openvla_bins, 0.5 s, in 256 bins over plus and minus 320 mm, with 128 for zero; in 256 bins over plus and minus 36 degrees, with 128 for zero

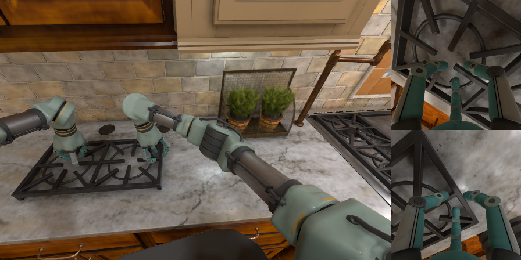R -156 100 668, 12 73 67, 56 50 -66, 34, tips 0 -25 147, 22 13 147, -21 12 147. L -483 115 654, -26 74 63, 41 -50 76, 36, tips 0 26 147, 22 -13 146, -22 -13 146. Base. Head -14 41. Camera 586, 0 -75 -66

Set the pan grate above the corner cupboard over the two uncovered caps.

128 137 136 128 128 128 61 128 128 128 128 128 128 128 128 128 128 137 136 128 128 128 64 128 128 128 128 128 128 128 128 128 128 128 128 128 128
